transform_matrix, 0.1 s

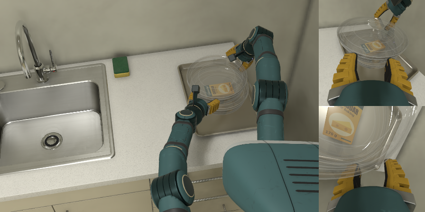R 493 -796 115, 46 -10 -88, 87 -14 47, 52. L 486 -551 112, 17 -91 -39, -98 -19 0, 59. Camera -43 380 1316, 41 -51 -76, -81 -59 -4
right matrix: 0.171 0.870 0.463 0.493 0.985 -0.141 -0.099 -0.796 -0.020 0.473 -0.881 0.115; gripper: 0.052
left matrix: 0.072 -0.983 0.171 0.486 -0.383 -0.185 -0.905 -0.551 0.921 0.000 -0.389 0.112; gripper: 0.059

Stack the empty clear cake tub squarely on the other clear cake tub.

right matrix: 0.141 0.874 0.465 0.487 0.990 -0.116 -0.084 -0.801 -0.019 0.472 -0.881 0.106; gripper: 0.049
left matrix: 0.076 -0.981 0.178 0.478 -0.380 -0.194 -0.904 -0.566 0.922 0.001 -0.388 0.106; gripper: 0.055
